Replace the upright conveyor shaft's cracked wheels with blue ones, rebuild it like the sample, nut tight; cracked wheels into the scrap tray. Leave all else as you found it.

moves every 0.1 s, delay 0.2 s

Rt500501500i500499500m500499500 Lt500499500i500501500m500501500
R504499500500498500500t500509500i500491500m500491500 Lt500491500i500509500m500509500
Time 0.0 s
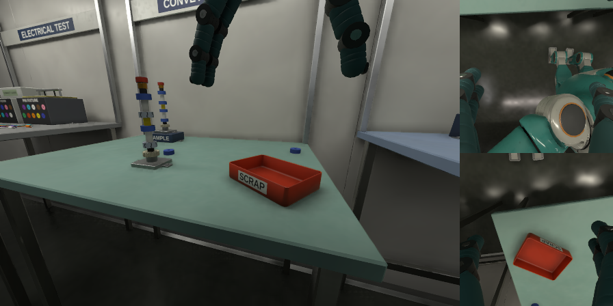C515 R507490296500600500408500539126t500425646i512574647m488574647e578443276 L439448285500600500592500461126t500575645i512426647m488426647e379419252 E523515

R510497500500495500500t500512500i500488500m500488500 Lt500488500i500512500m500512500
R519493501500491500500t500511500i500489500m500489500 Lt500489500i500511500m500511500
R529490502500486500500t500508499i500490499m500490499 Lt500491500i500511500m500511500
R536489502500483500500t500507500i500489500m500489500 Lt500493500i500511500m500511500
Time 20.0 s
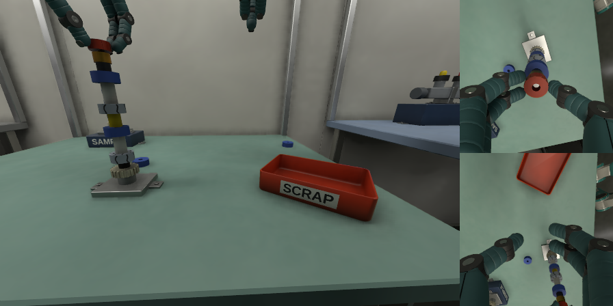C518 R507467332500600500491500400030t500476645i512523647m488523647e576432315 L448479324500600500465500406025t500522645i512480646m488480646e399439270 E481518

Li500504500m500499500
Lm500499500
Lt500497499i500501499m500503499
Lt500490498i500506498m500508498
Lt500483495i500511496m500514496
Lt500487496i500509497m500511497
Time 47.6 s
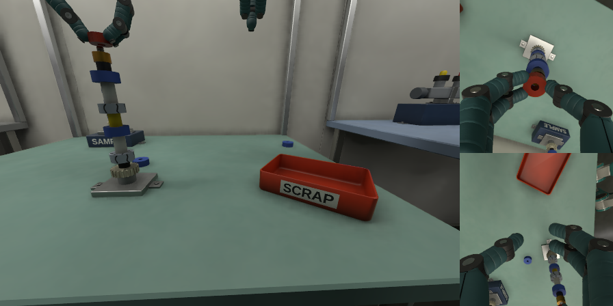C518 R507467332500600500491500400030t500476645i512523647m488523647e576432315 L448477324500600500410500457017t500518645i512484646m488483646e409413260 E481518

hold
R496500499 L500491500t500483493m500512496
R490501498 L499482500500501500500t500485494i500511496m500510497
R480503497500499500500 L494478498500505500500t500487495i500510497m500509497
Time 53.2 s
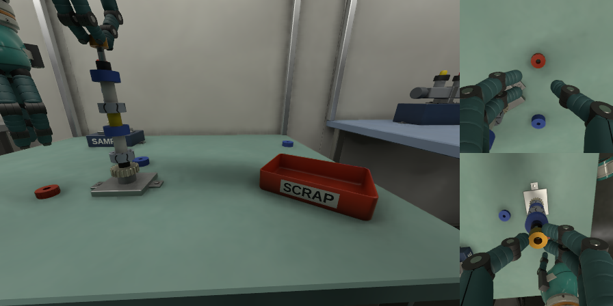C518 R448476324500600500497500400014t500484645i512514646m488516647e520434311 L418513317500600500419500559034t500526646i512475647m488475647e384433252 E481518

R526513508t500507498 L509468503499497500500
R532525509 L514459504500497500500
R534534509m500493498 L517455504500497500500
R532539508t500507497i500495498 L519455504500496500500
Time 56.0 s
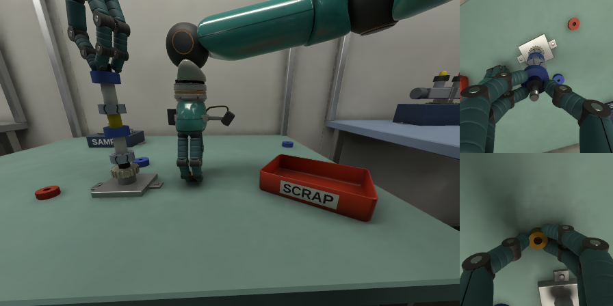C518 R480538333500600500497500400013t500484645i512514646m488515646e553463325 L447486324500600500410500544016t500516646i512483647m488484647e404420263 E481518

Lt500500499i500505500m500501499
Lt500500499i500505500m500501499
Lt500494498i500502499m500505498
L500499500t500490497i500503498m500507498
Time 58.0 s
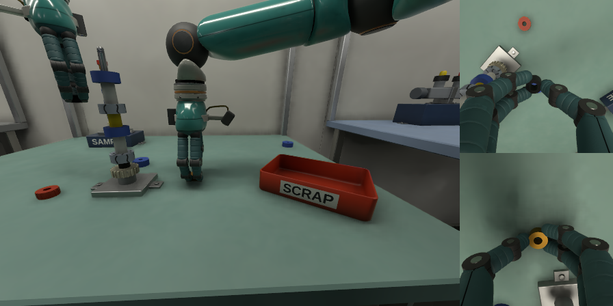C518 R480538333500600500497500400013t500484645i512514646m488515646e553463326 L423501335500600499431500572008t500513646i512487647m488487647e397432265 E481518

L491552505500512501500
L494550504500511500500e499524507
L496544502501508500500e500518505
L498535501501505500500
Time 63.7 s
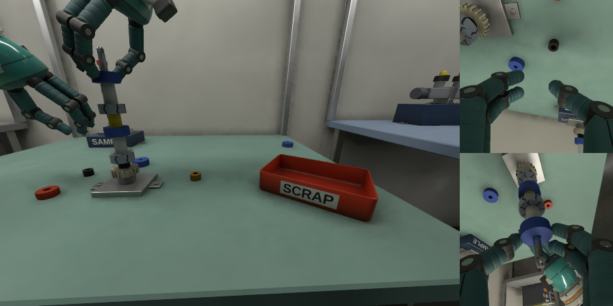C518 R448489324453588501478489403031t500475645i512525647m488522646e550446323 L420513334522587543402517514029t500524645i512477647m488477647e376438243 E481518

R500482499 L507490488
R500471499t500508498 L507490488
R500463499m500499500 L508489487
R501463500 L510488485e500491490
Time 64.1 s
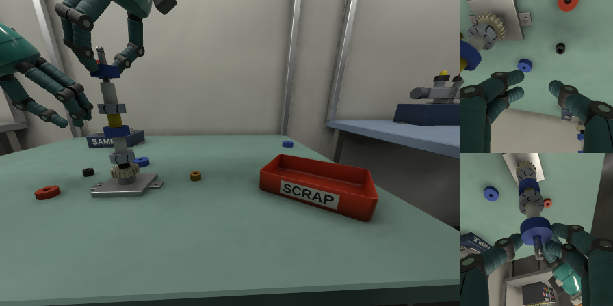C518 R448485324453588501478489403028t500476645i512525646m488518645e550445322 L423509329522587543402517514029t500524645i512477647m488477647e376435240 E481518

R503468503e498484494 L511485482e500489488
R508483511i500490498 L515479475
R514498518 L519473470
R519518524 L522472468
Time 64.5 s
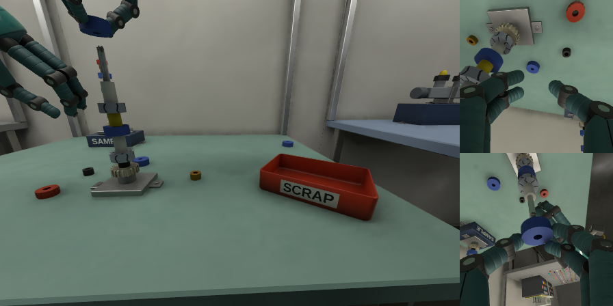C518 R448470325453588501478489403027t500477645i512526647m488517645e548438320 L427503323521587544402517514029t500524645i512477647m488477647e375432235 E481518

R521530527 L523473471
R520539526t500506498i500492498 L522477478
R518541523t500505499m500501501e519520504 L520484488e503495502
R516544521e517520503 L518494503499501500500
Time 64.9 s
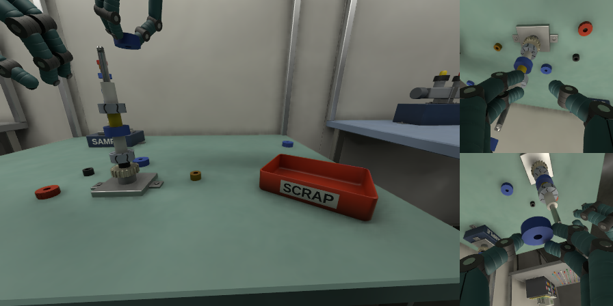C518 R456476334453588501478489403027t500477645i512526647m488517645e555443322 L436491310521587544402517514029t500524645i512477647m488477647e374427227 E481518

R514545519i500491498e514521503 L515503517
R513548517t500505499i500493499m500501500 L512510525
R511548515t500503499i500494499m500501500 L508513529
R509548512t500502499i500495499m500502500 L505514528
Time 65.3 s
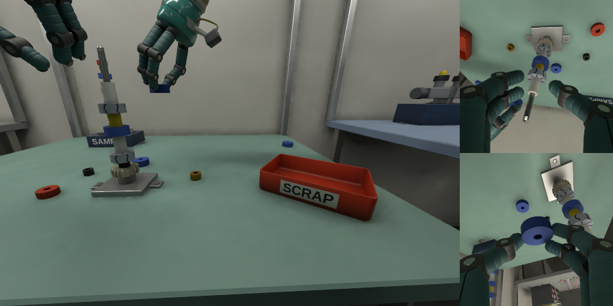C518 R463494343453588501478489403028t500476645i512526647m488518646e562452324 L444487310521588543402517514029t500524645i512477647m488477647e377425232 E481518

R507549509m500502501e505522501 L505512525
R505549506t500502500e501521501 L504509519
R503547505t500505499i500493498m500499500e501521500 L503506513
R502541503t500508498i500491498m500497499 L501503506
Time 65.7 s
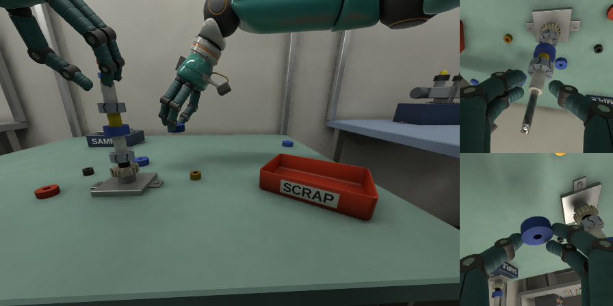C518 R467516348453588501478489403030t500476645i512526647m488520646e566463325 L447493321522588543403517514029t500524645i512477647m488477647e382426243 E481518

R501532500t500507498
R500522499t500506499i500493499m500499500
R500514500t500504499i500494499m500501500
R500507501t500503500m500502501 L500500500
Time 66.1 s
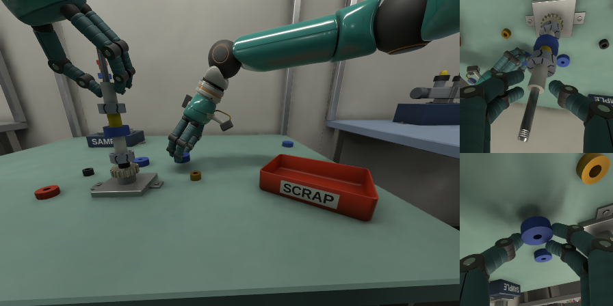C518 R468534350453588501478489403028t500476645i512525647m488518646e566471325 L448495325522588543403517514029t500524645i512477647m488477647e384427246 E481518

Rt500502500i500495499
Rt500501500m500502501
Rm500502500
Ri500497499m500501500 Lt500497500i500504500m500505500
R500501500t500501500i500499500 Lt500496500i500505500
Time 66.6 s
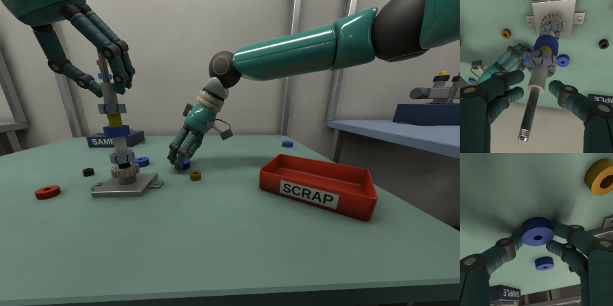C518 R468537350453588501478489403029t500477646i512526647m488520646e565473325 L448495325522587543403517514029t500524645i512477647m488477647e384427247 E481518

R500500500t500499500i500501500 L499500499t500496500m500505500
Rt500498500i500502500m500501500 Lt500496500i500505500m500505500
R500499500t500496500i500503500m500503500 Lt500496500i500505500m500505500
R500496500t500495500i500504500m500505500 Lt500496500
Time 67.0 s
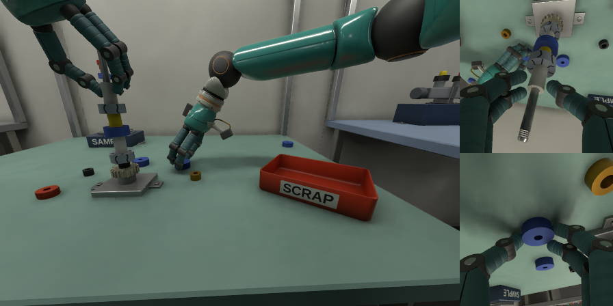C518 R468537350453588501478489403030t500477646i512527647m488521646e565473325 L448495325522587543403517514022t500520645i512481647m488481647e383427246 E481518

R500493500t500490500i500506500m500510500 Lt500499500i500501500m500502500
R500488500t500493500i500503500 Lt500496499i500504499m500504499
R500484500 Lt500493498i500506498m500506498
R500480499m500503501 Lt500492497i500507497
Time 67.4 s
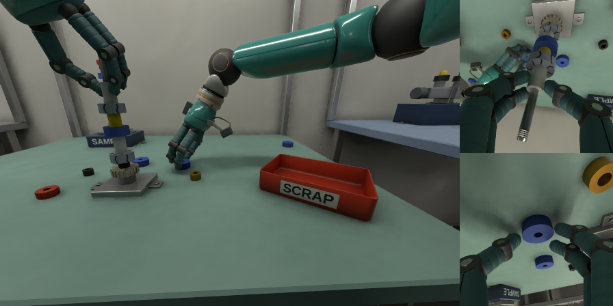C518 R468535350453588501478489403040t500471646i512531647m488525646e566472325 L448495325522587543403517514014t500517645i512485647m488486647e383427246 E481518

R500477497 L500499500t500492497i500507497m500505498
R500475493m500501500 L500492500i500507498
R500475490e504483499 L500483500t500496499i500505499m500501500
R500475488 L500471500
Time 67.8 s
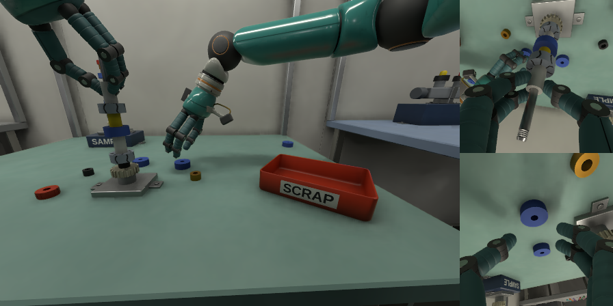C518 R468527349453588501478489403048t500467646i512532647m488532647e566469325 L448495325522587543403517514010t500515645i512486646m488490646e383427246 E481518

R500476486 L501461499i500506498
R499478484 L501458499
R499478484 L500461499i500505499
R499478483 L498470497t500497499i500504499m500499500
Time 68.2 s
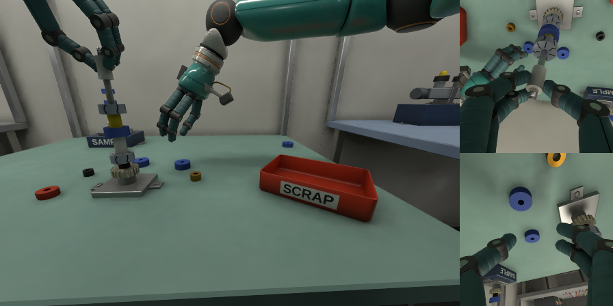C518 R468516344453588501478489403048t500467646i512532647m488532647e568462324 L448483325522587543403517514010t500515645i512486647m488490646e384424244 E481518

R498479482 L496482494i500503499
R497480481 L491502486t500498499e492500484
R497480481e500485498 L486518478
R497481481e498485498 L483531473i500504498
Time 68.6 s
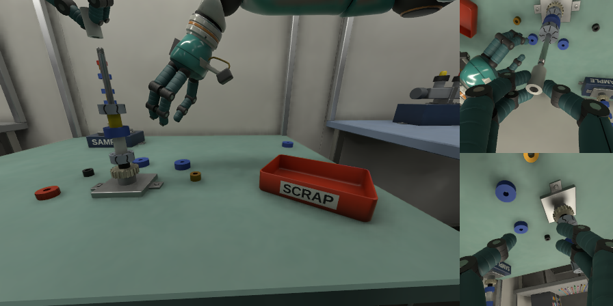C518 R467507337453588501478489403048t500467646i512532647m488532646e569458324 L447471323522588543402517514010t500515645i512486647m488489646e384421241 E481518

R496482482 L482539472
R496486483 L483545473t500497499
R495486485 L485544475t500496499i500505499m500502500
R494490487 L486546477m500503499
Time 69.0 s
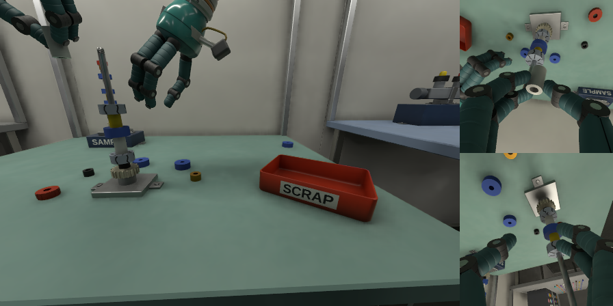C518 R466499329453588501478489403048t500467646i512532647m488532646e568452323 L440482312522587544402517514011t500515645i512486646m488489646e377425231 E481518

R492493489 L487547480t500495498
R488499493 L488549483i500506498m500502499
R484504498 L490550485t500497499i500504498m500499500e493516495
R480508502 L493550489t500498500i500504499e495513502
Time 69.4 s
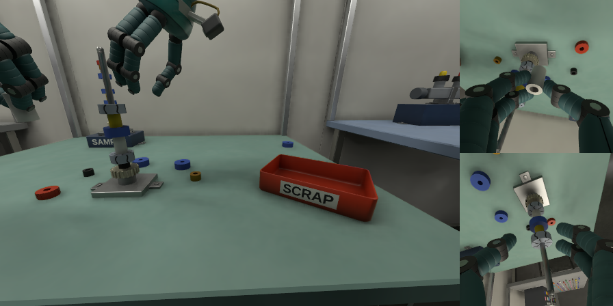C518 R463494323453588501478489403048t500467646i512532647m488532646e565449323 L434502302522587544403517514010t500515645i512486647m488490646e370434223 E481518

R477511504 L495548492500499500500
R477511504 L497543496i500505498
R480511503 L498535499i500504498
R485508503 L499524500i500504499
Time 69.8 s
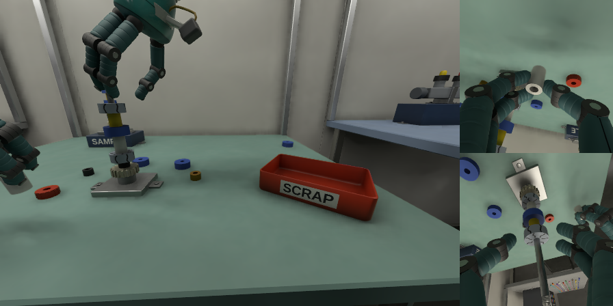C518 R455497323453588501478489403048t500467646i512532647m488532646e557451324 L430524297522587544403517514010t500515645i512485647m488490646e368441224 E481518

R490505502 L500515500t500498499i500503499
R495502501 L500507500
Lt500499499
Li500503499m500499500
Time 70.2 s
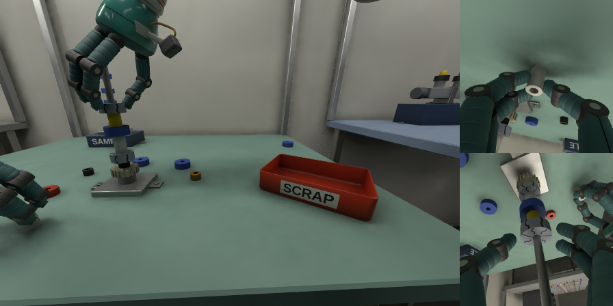C518 R448500324453588501478489403048t500467646i512532647m488532646e550453324 L430535297522587544403518514011t500515646i512486647m488489646e367447228 E481518

Lt500498499i500505499m500501500
Rt500505500i500495500m500496500 Lt500497499i500504499
R500500499i500494500m500495500 L500500500t500499500i500501500m500501500
R501501499t500505500 Lt500501500i500499500m500499500
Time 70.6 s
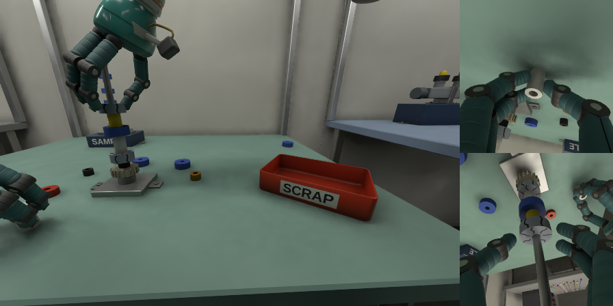C518 R448501324453588501478489403048t500467646i512532647m488532646e550453324 L430536297522587544403518514011t500515645i512486647m488489646e367447228 E481518

Rt500506500i500494500m500495500 Lt500503500i500497500m500497500
Rt500505500m500495500 L500499500t500504500i500496500m500496500
Rt500502499i500497499m500499500 L500496500t500505500i500495500m500495500
Rt500505498i500496498m500497499 L500492501t500506500i500494499m500491500
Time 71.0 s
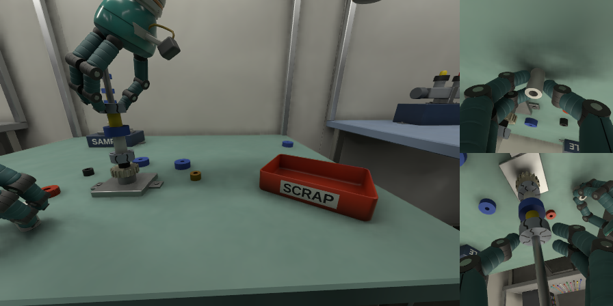C518 R448501324453588501478489403037t500472646i512526647m488527646e550453324 L430536296522587544403518514013t500516645i512484647m488488646e367447228 E481518

Rt500508498i500493498m500496499 L500488500e501491496
Rt500509498m500495499 L500484500i500497500m500494501
Ri500492498m500496499 L501479500
R500500499t500508498i500491498m500496499 L501476500
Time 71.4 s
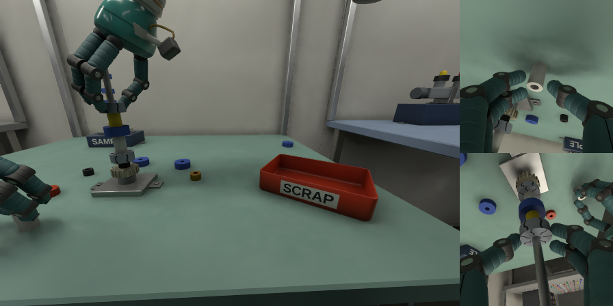C518 R448501324453588501478489403032t500475645i512524646m488523646e550453324 L430533296522587544403517514026t500523645i512479646m488481646e367445227 E481518

R500493499 L503473502
R500484499t500508498 L505473503
R500471500e499482497 L508473504
R500461500 L509474506e506486503
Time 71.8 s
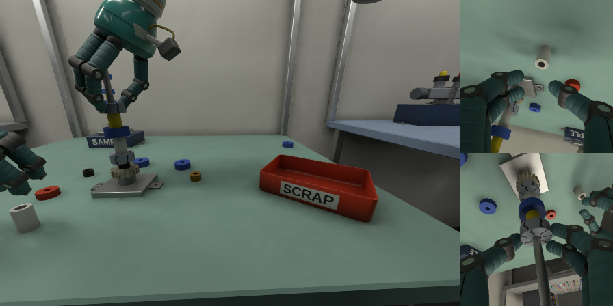C518 R448500324453588501478489403029t500475645i512524647m488519645e550453324 L430523297522587544402517514029t500524645i512477647m488478647e368441223 E481518

R500455499 L511474508
R500456499 L513475509
R500462499t500507498i500492498m500501500 L513478510
R502470499 L514479512
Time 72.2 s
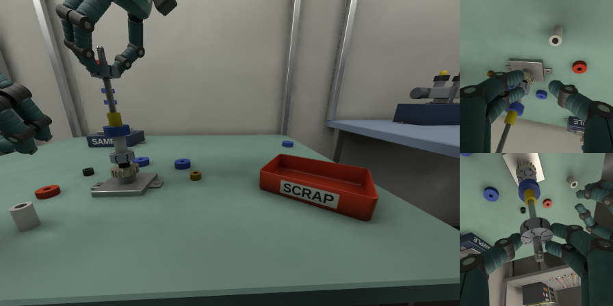C518 R448484324453588501478489403028t500476645i512524647m488518645e550445323 L434511300521587544402517514029t500524645i512477647m488478647e370436224 E481518

R512484500500499500500t500506498 L514482514
R524497501500497500500 L514486515
R537510502500495500500t500507498e536507502 L513492518
R545517502500494500500t500508498i500491498m500499500e545510500 L511498521e511493520
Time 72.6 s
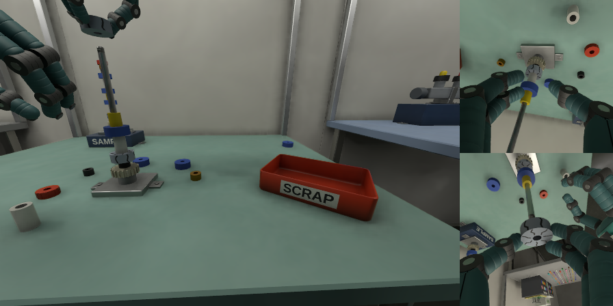C518 R450471324453588501478489403029t500476645i512524647m488519645e550439321 L440502305521587544402517514029t500524645i512477647m488478647e373431230 E481518

R548521501500493500500e548513498 L509505524
R548522501500493500500i500490498 L506510526
R547524501500493499500i500491498 L505513525
R546525501500493499500t500506498 L504512523
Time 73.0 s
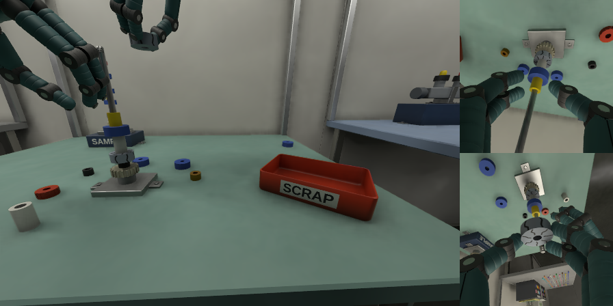C518 R468478324453588497487490401028t500476645i512525647m488518645e568444321 L445500314522587544402517514029t500524645i512477647m488478647e378429239 E481518

R546525501500493500500t500505499i500492498m500501501 L504508517
R547526501499493500500t500504499i500493498m500502501e542508481 L502506511
R546527501499493499500t500503500 L501502506
R544528501500493499500t500503499i500494498m500502500 L500501502
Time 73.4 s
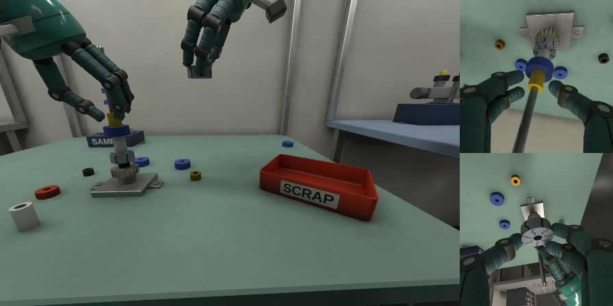C518 R488488324453588492497490401028t500476645i512525647m488518645e588451316 L447506323522587543402517514029t500524645i512477647m488478647e382431248 E481518

R543529501500493500500t500502499i500495499m500503500
R544530501500493500500
R543531501500493499500t500504499i500494499m500501500
R540532501500493499500t500508498i500492498m500497500
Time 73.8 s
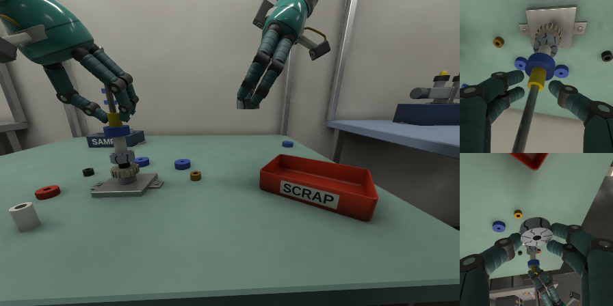C518 R508501325455588487508489401030t500475646i512525647m488521646e605453306 L448506325522587544402517514029t500524645i512477647m488478647e383432249 E481518

R536535501500493500500t500509497i500490497m500496499
R530536501500494500500m500496499
R518535501500496499500t500508498i500491498
R507534501t500507498m500499500
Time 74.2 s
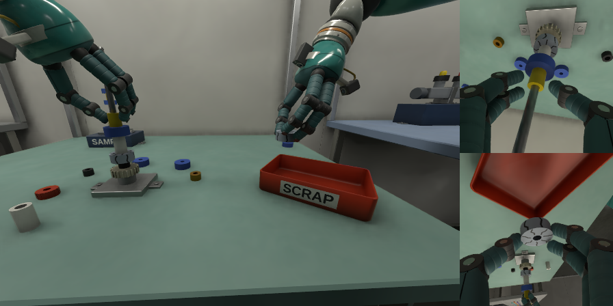C518 R526515325456588482518489402029t500476645i512525647m488520645e615454296 L448506325522587544402517514029t500524645i512477647m488478647e383432249 E481518

R501532500500499500500t500506499i500490498e497507505
R500529500i500491498m500501501
R500520501t500505499i500492498
R501513500t500504499i500493499m500502501
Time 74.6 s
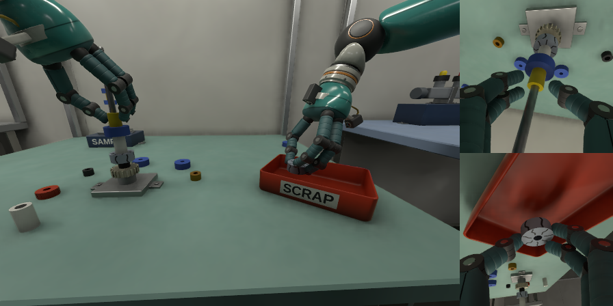C518 R531530325457588480522489403028t500477645i512525647m488518645e616457296 L448506325522587544402517514029t500524645i512477647m488478647e383431249 E481518

R500506500t500503499i500494498m500502500
Rt500502499i500495499m500503500
hold
Ri500494499m500501500
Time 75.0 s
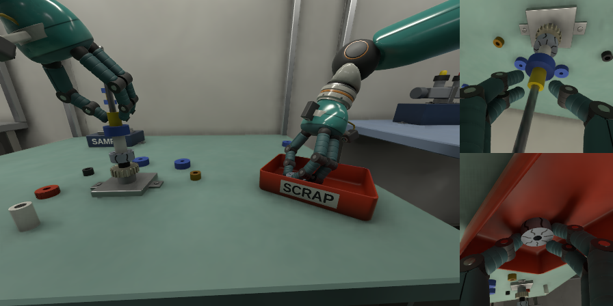C518 R531536325457588480522489403029t500476645i512525647m488520646e615459297 L448506325522587544402517514029t500524645i512477647m488478647e383431249 E481518

Rt500503499m500499500 Lt500497500i500505500m500505500
R500500500t500501500i500498500m500499500 Lt500496500
R500499500t500499500i500501500m500501500 Li500505500m500506500
Rt500498500i500502500m500503500 Lt500496501i500505500m500506500
R500499500t500497500i500504500m500504500 L500500500t500496501i500505500m500504500
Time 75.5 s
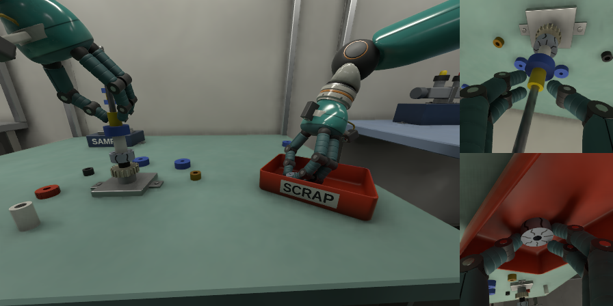C518 R531535325457588480522489403030t500475645i512525647m488521646e615459297 L448506325522587544402517514023t500521645i512481647m488482647e383431249 E481518

R500493500t500496500i500505500m500505500 Lt500496500
R500484500t500495500m500506501 Lt500497499i500503499m500503499
R500474500t500496500i500502500m500506501 Lt500498500i500501500m500501500
R499467499 Lt500498500
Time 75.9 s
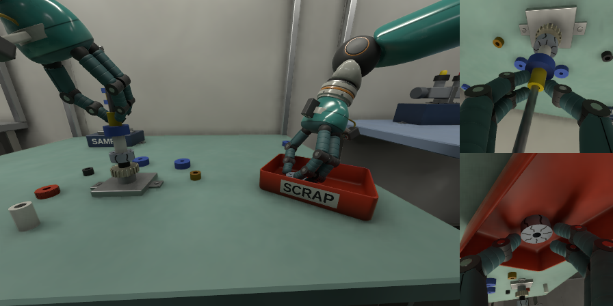C518 R531533325457588480522489403038t500472645i512529647m488525646e615459297 L448506325522587544402517514014t500517646i512485647m488486647e383431249 E481518

R492465499500503500500 Lt500498500i500501500m500499500
R485466498500505500500t500499500 L500499500t500497499
R474470497500506500500m500501500 L500494500i500502499
R465475496500507500500 L500486500500501500500
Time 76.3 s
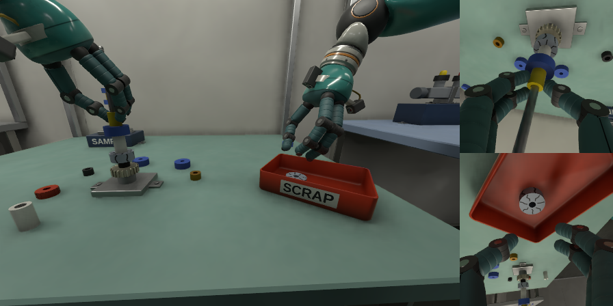C518 R529519325457588482519489402044t500469645i512531647m488530647e616454295 L448506325522587544402517514013t500516646i512485647m488487647e383431249 E481518

R459479496500508500500e479501522 L500473500i500503499
R457482496500508500500 L501462500
R455484496500508500500 L501457499e503483489
R456487496500508501500 L500456499t500497499i500503499
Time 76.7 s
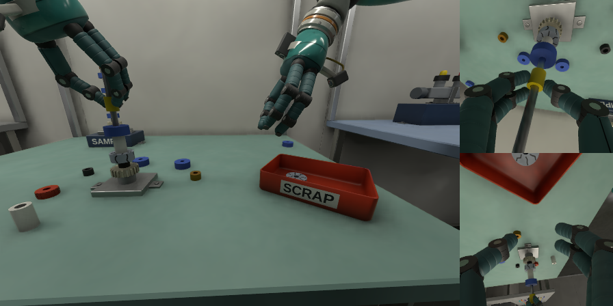C518 R513509323455589487508490401045t500468645i512531647m488530647e610454301 L448498325522587543403517514013t500515646i512485647m488486646e383430247 E481518

R455489497500508501500 L500456499i500503499
R454491497500508500500e463498523 L500458499
R454493497500508500500 L498466500
R454494497500508501500 L494476501500501500500i500504499
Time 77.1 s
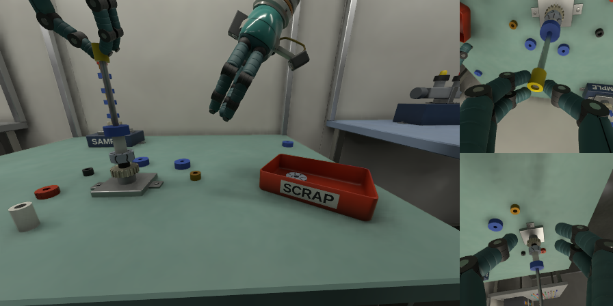C518 R493503322454588492497489401045t500468645i512531647m488530647e596456313 L448479325522587543403517514013t500516646i512486647m488486646e384423243 E481518

R454498498500508501500 L485493503500503500500t500497499
R454500499500508500500 L476509504501504500500
R457504501500508500500 L468524505501504500500
R463508502500506500500e464502507 L464533506500505500500t500496499
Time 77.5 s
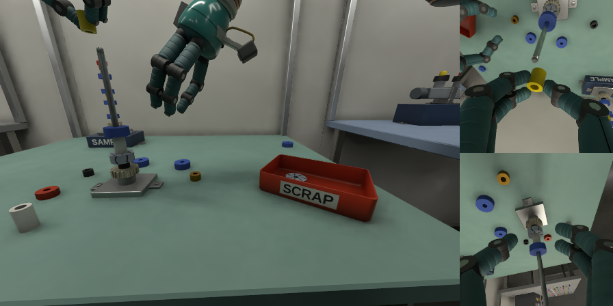C518 R473502321453588498485490402045t500468645i512531647m488530647e578456321 L443471325523587543403517517012t500515646i512486647m488486646e383422241 E481518

R468511503500503501500e469502504 L464538506500505500500e485520491
R472512505 L466540505500505500500
R475511505 L468538505501505500500i500505498
R479514504 L468543505500505500500t500497499
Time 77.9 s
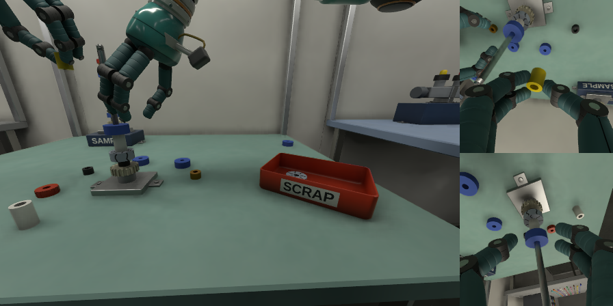C518 R457505322453588501478489403045t500468645i512531647m488531647e561456325 L428485327526587541405517524012t500515646i512485647m488486646e377431238 E481518

R483509503 L469542506500506501500
R488506502 L470543505501506501500
L473543505501505500500i500505498
L474544504500505500500i500506498
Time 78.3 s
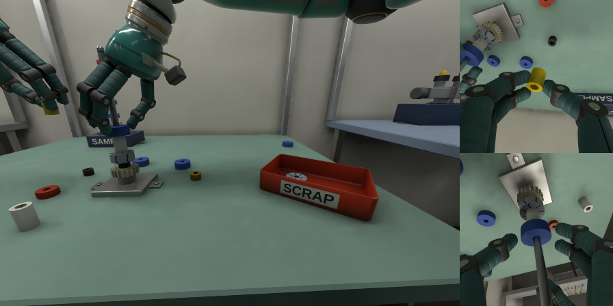C518 R449510324453588501478489403045t500468645i512531647m488531647e552460325 L415504330530587538407517533012t500515646i512485647m488486646e372439237 E481518

R500500500 L478543504500505501500
L482542504500505501500e499518507
L489536502e501513508
L495530501501502500500
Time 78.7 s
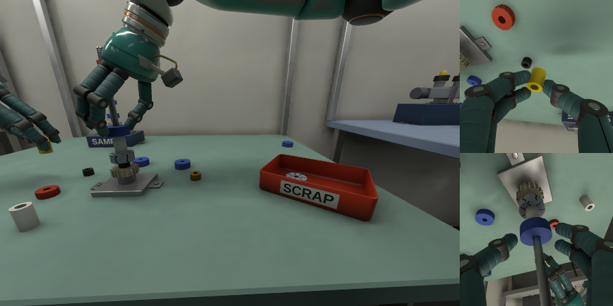C518 R448511324453588501478489403045t500468645i512531647m488531647e550460325 L405523331533587536410517540012t500515646i512486647m488486646e370449238 E481518

L499522500
L500513500t500497498
L500507500
Li500507498
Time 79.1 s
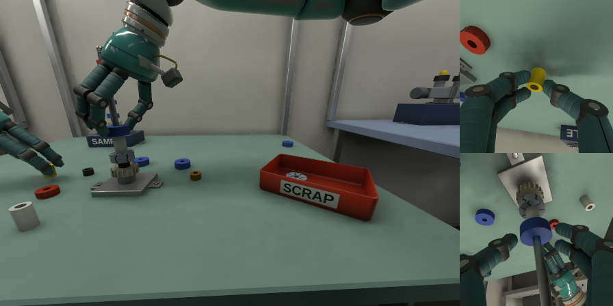C518 R448510324453588501478489403045t500468645i512531647m488531647e550460325 L403535331534587535411518543012t500515646i512486647m488486646e370455241 E481518

hold
Lt500497499
Rt500504500i500495500m500496500 Lt500502499i500501498m500495500
Rt500505500i500494500m500495500 Lt500507499i500495498m500491500
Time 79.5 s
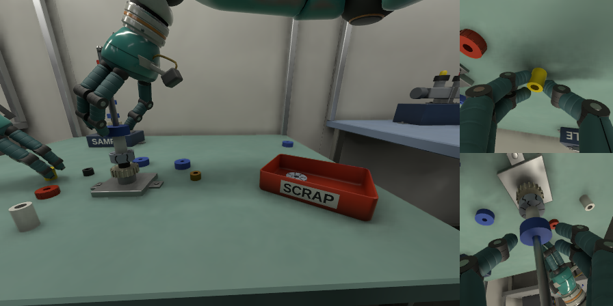C518 R448510324453588501478489403045t500468645i512531647m488531647e550460325 L403536331534587535411517543012t500515645i512486647m488486646e370456242 E481518

R500499500t500505500m500495500 Lt500508499i500493499m500492500
Rt500505500i500495500m500495500 Lt500507500i500492500
R500499500500501500500t500502499i500497499m500498499 Lt500503501i500494501
R500500500t500505499i500495499m500496499 Li500497501
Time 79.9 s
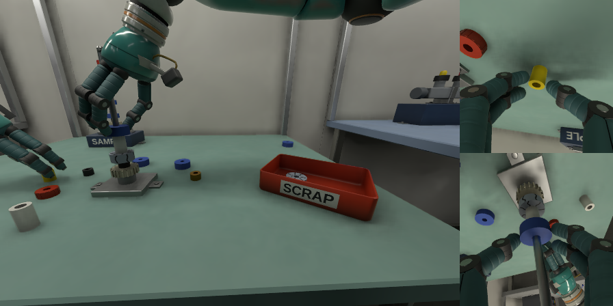C518 R448510324453588501478489403036t500473645i512526647m488526647e550460325 L403536331534587535411517543024t500522644i512482645m488479646e370456242 E481518

Rt500508498i500492498m500495499
Rm500495499 Li500499501
Rt500508498i500491498m500495499
Rt500508498
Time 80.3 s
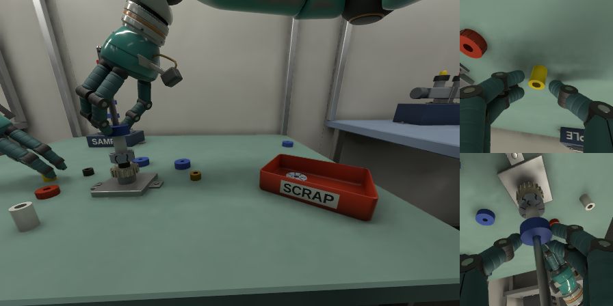C518 R448510324453588501477489403031t500475645i512524647m488521646e550460325 L403536331534587535411517543029t500524645i512478646m488478647e370456242 E481518

Ri500490498
L500497500
Rm500499500 L500494500
L500491500
